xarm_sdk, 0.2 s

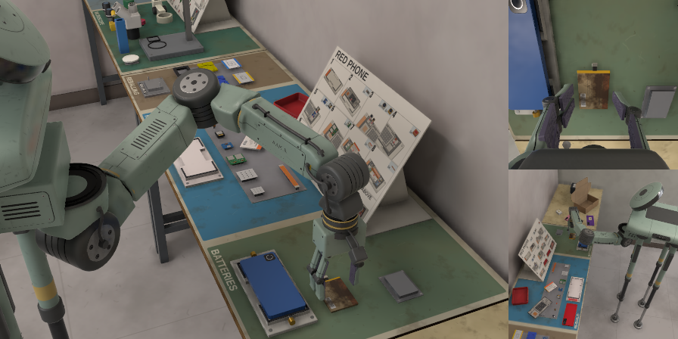R 688 -63 38, 0 0 -100, 99 17 0, 65. Base. Camera 396 -901 889, 14 82 -56, 98 -18 -3
arm.set_servo_cartesian([688.4, -63.0, 37.5, -179.9, -0.1, 99.8])
arm.set_gripper_position(461)
base.move(0.0, 0.0, 0.0)

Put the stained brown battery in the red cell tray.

arm.set_servo_cartesian([688.7, -63.4, 23.6, -179.9, -0.1, 99.8])
